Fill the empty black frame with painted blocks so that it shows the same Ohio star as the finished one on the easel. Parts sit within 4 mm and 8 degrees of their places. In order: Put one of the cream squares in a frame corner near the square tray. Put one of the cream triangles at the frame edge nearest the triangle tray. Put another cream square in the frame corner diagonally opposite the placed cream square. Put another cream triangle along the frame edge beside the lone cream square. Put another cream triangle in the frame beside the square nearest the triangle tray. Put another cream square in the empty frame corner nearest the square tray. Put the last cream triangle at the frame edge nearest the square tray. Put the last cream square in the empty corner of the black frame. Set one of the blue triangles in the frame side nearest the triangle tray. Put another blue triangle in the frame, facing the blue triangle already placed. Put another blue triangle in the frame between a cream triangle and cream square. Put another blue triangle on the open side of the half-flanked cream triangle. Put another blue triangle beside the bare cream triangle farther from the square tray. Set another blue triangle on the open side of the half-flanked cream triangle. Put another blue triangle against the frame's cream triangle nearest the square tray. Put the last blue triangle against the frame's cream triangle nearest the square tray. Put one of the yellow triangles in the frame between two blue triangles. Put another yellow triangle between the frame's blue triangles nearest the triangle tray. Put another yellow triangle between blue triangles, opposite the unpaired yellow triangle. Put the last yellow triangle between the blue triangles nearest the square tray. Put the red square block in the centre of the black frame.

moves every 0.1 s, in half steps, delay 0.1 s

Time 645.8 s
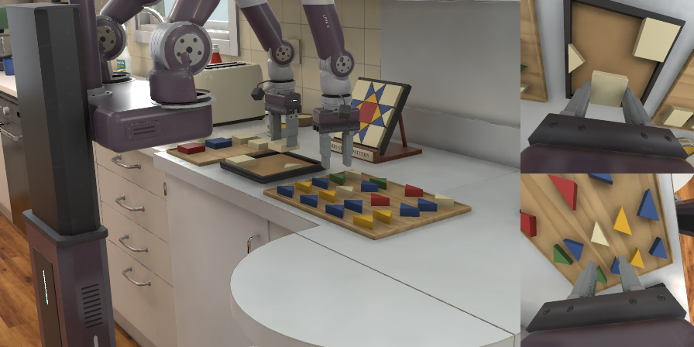C516 R542610641500600502408500461041e513489629 L515608698500600500444500583057e472497693

R522508464498466499500 L547512474
R509514480499478497500 L526518484
R501512491 L510514492
R501506498
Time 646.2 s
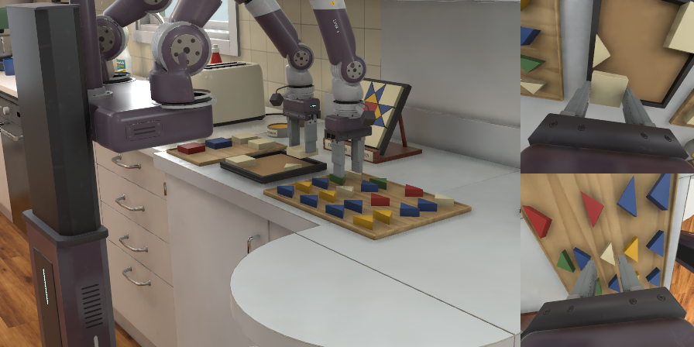C516 R545612636500600501416501445041e516492625 L523612694501600500444500583057e476503690

L497500501500500500500
R497498501
hold
hold
hold
